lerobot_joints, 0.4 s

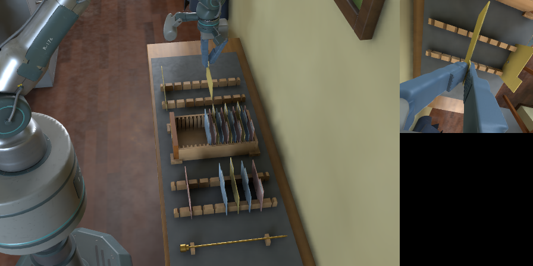R joints -20 42 80 1 58 -63, 636 220 145, -1 1 -100, -99 13 1, 1. Torso joints 221. Base. Camera 305 -898 1041, 18 66 -73, 97 -26 1
{"j1.pos": -19.7, "j2.pos": 42.2, "j3.pos": 79.8, "j4.pos": 0.7, "j5.pos": 58.0, "j6.pos": -63.3, "grip.pos": 1, "t1.pos": 221.2, "forward.pos": 0.0, "left.pos": 0.0, "turn_left.pos": 0.0}

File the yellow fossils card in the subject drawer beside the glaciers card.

{"j1.pos": -13.6, "j2.pos": 31.5, "j3.pos": 90.7, "j4.pos": 1.2, "j5.pos": 58.2, "j6.pos": -69.6, "grip.pos": 0, "t1.pos": 221.2, "forward.pos": 0.0, "left.pos": 0.0, "turn_left.pos": 0.0}
